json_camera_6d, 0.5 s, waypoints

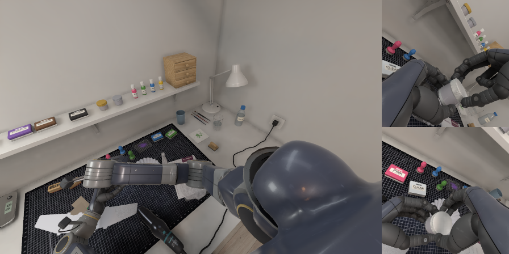R -293 204 593, 0 73 68, -34 -64 69, 39, tips 13 19 124, 24 72 125, 7 73 125, -10 42 56, -22 42 51. L -298 230 614, 79 -44 42, 61 54 -58, 33, tips 13 -23 124, 20 -71 126, 3 -71 127, -12 -59 122, -28 -62 109. Camera 766, 0 -73 -68
{"right": {"position": [-0.293, 0.204, 0.593], "rotation": [-0.939, 0.233, -0.254, -0.345, -0.638, 0.689], "gripper": 0.039, "thumb": [0.013, 0.019, 0.124], "index": [0.024, 0.072, 0.125], "middle": [0.007, 0.073, 0.125], "ring": [-0.010, 0.042, 0.056], "little": [-0.022, 0.042, 0.051]}, "left": {"position": [-0.298, 0.230, 0.614], "rotation": [-0.028, -0.714, -0.700, 0.611, 0.542, -0.577], "gripper": 0.033, "thumb": [0.013, -0.023, 0.124], "index": [0.020, -0.071, 0.126], "middle": [0.003, -0.071, 0.127], "ring": [-0.012, -0.059, 0.122], "little": [-0.028, -0.062, 0.109]}}

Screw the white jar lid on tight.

{"right": {"position": [-0.293, 0.203, 0.593], "rotation": [-1.000, 0.021, -0.023, -0.031, -0.681, 0.731], "gripper": 0.024, "thumb": [0.021, 0.043, 0.118], "index": [0.023, 0.060, 0.123], "middle": [0.006, 0.060, 0.121], "ring": [-0.011, 0.043, 0.055], "little": [-0.021, 0.041, 0.052]}, "left": {"position": [-0.299, 0.230, 0.614], "rotation": [-0.028, -0.714, -0.699, 0.614, 0.540, -0.576], "gripper": 0.018, "thumb": [0.018, -0.063, 0.108], "index": [0.020, -0.043, 0.117], "middle": [0.004, -0.055, 0.121], "ring": [-0.012, -0.059, 0.122], "little": [-0.028, -0.062, 0.109]}}
